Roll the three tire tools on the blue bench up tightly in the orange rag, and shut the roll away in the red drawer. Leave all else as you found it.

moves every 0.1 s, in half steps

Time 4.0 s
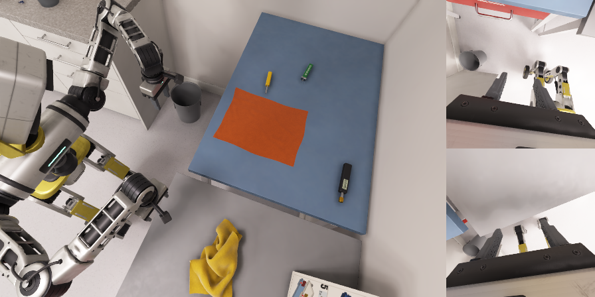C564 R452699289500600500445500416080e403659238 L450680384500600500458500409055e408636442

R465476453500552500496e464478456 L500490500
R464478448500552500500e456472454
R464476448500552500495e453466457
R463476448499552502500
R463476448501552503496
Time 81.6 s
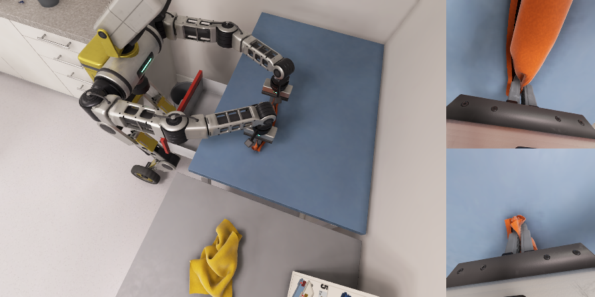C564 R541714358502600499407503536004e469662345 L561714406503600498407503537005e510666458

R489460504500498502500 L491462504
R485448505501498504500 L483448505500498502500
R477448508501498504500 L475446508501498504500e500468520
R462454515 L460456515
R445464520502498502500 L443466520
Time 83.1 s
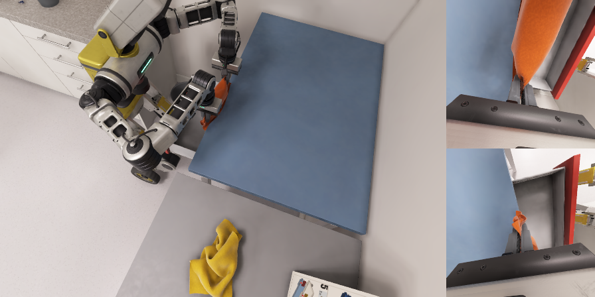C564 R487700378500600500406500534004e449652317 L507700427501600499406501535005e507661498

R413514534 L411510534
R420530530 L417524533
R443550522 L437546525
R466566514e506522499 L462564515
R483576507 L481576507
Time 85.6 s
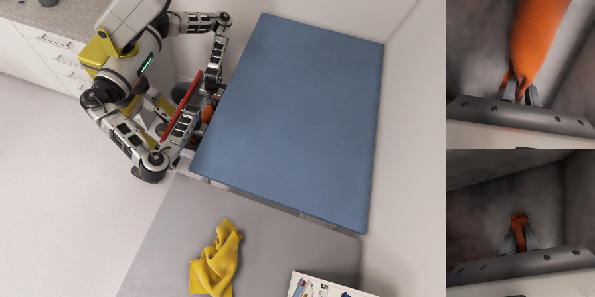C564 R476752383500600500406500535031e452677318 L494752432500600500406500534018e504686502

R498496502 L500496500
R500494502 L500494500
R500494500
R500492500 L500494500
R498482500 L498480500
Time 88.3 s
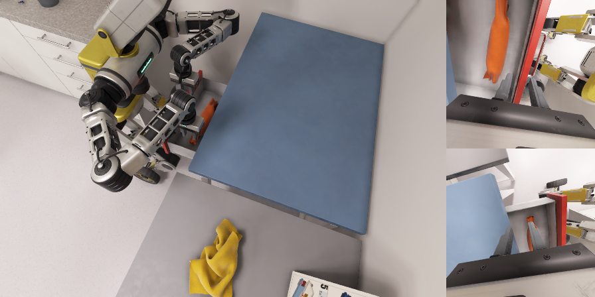C564 R475703358500600501406500535032e430656303 L464716420501600500406501534029e511666477

R500472445 L409510465500500502500
R501486469 L433542475500500500500
L459576487497500496500
L481588495
L492584499497500496500
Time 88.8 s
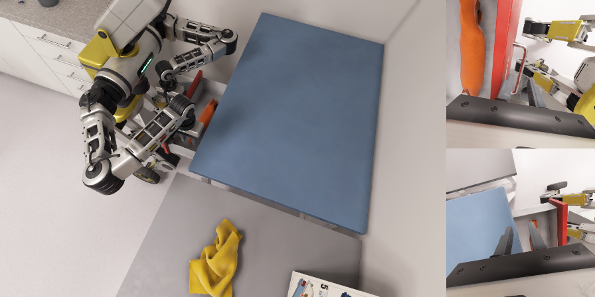C564 R475700352500600500406500535032e425656301 L450732416503600499406503534029e509673456

R500500500 L498566500497500494500
L500548500496500491500
L500538500496500489500
L500532500496500491500
L500518500497500494500
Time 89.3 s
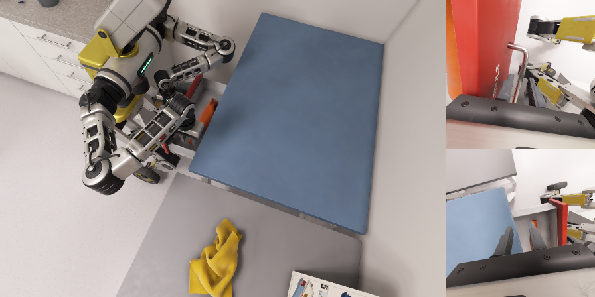C564 R475700352500600500406500535032e425656301 L450745416511599496407511534029e507680452

hold
L500500502
L500500502500500500471
hold
hold
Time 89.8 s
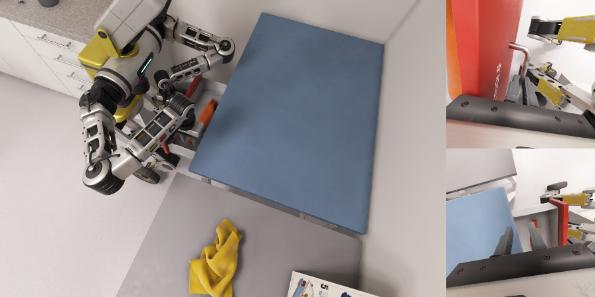C564 R475700352500600500406500535032e425656301 L450745416511599496407512534009e507681452

hold
hold
hold
L521500492496502489500
L544502482492502479500
R500500500 L561502477489500472500
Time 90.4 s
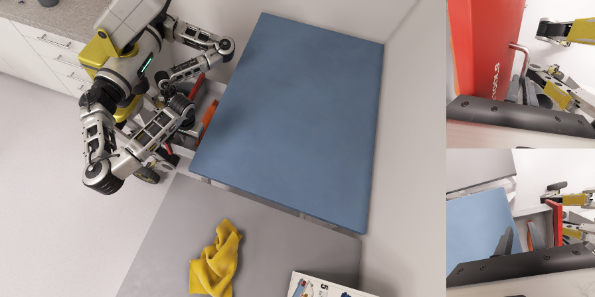C564 R475700352500600500406500535032e425656301 L456745414521597493408522533010e507679451

L563500477488502470500
L564500474488502468500
L564500474488502468500
L563498477488502468500e493482485
L559498477488502468500e495480483
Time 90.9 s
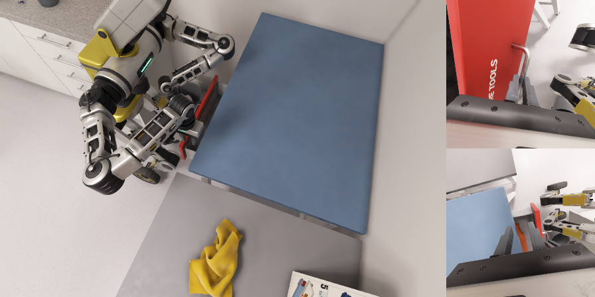C564 R475700352500600500406500535032e425655301 L471745408546587483418549530010e507674449

R500500500 L557498478488502466500
L555498478488502468500
L555498478488502468500
L553496478488502470500
L542498484492502475500
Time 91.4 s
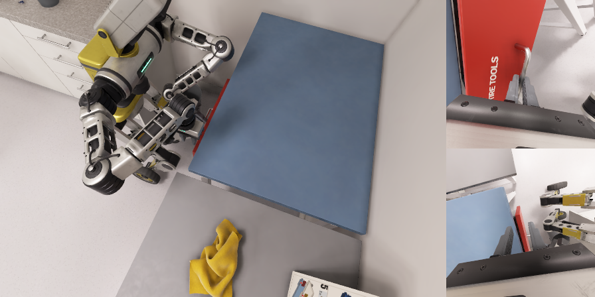C564 R475700352500600500406500535032e425655301 L487744403569568475436574523010e505673445

L532498488493502481500
L523498492496500489500
L519498493499500492500
L517498493499500494500
L515498493499500494500
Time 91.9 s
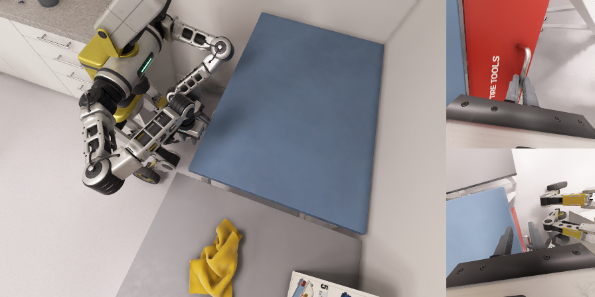C564 R475700352500600500406500535032e425655301 L494744400576559472445581520010e505672444

L509498496
L502498500500500498523
hold
L498500500
hold
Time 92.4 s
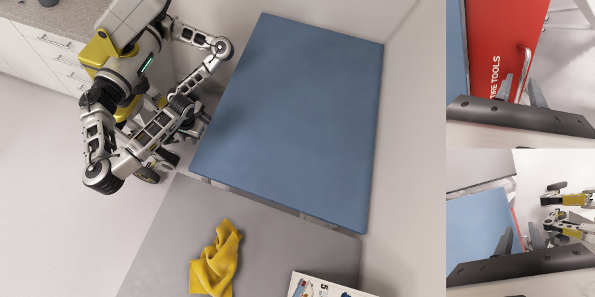C564 R475700352500600500406500535032e425655301 L495744400577558472446582520033e505672444

hold
hold
L487492504e496494491
L472486511501502504500
L464482513501500506500
L462482515503500508500
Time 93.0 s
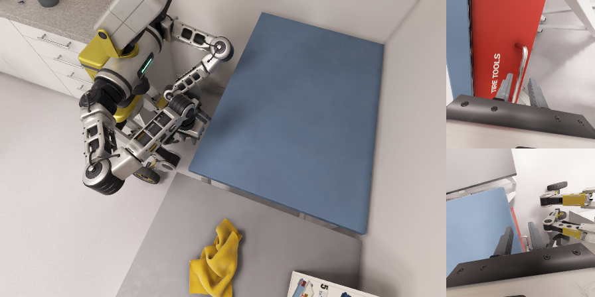C564 R475700352500600500406500535032e425656301 L489741401575560472444580520033e504672443

L458486516506500513500
L456492518507500519500
L456496516508500521500
L462500513507500519500
L477502508504500513500
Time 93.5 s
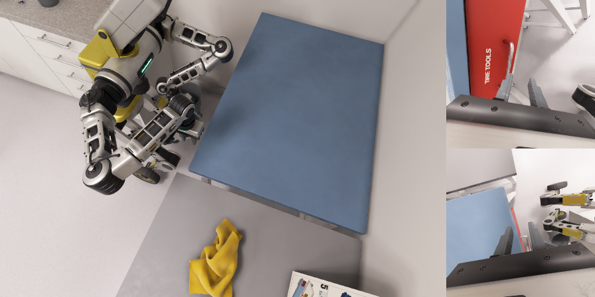C564 R475700352500600500406500535032e425656301 L479739405565572476433570525033e505673444

hold
L500500500
hold
hold
hold
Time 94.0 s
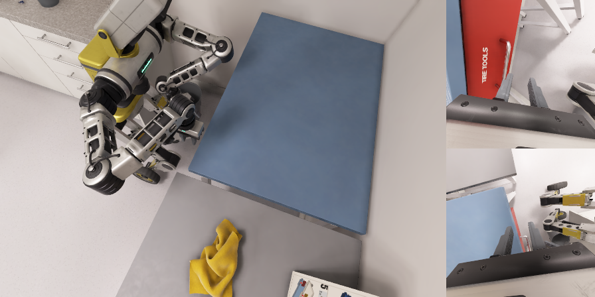C564 R475700352500600500406500535032e425656301 L477739406562574476430567526033e505673445

hold
hold
hold
hold
hold
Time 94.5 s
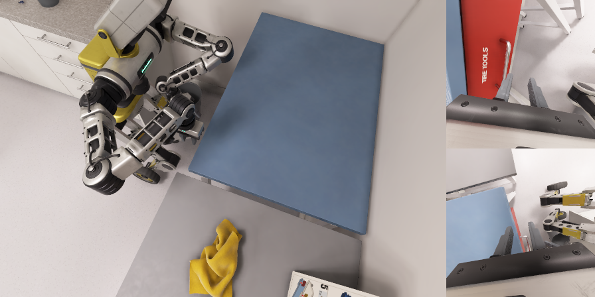C564 R475700352500600500406500535032e425656301 L477739406563574476430567526033e505673445

done
